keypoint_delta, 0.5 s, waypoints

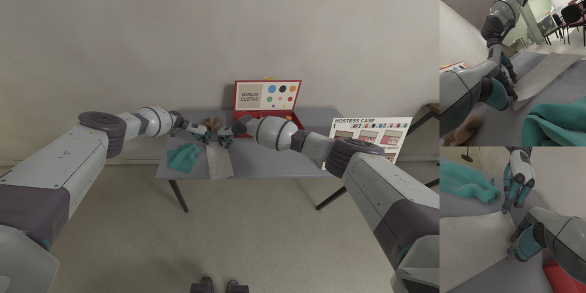R 28 712 655, 1 100 1, -77 0 64, 5, tips 22 40 153, 24 76 154, 8 55 93. L -81 693 659, 38 92 -3, -92 38 8, 0, tips 13 -53 152, 27 -58 153, 9 -56 79. Base. Head 0 48. Camera 733, 0 74 67, 100 0 0

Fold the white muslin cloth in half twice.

R509501497504501497498501505t499500500i500500501m500500500 L509501503500500498500500496t511477491i503521489m500501501 B500500500 E500500
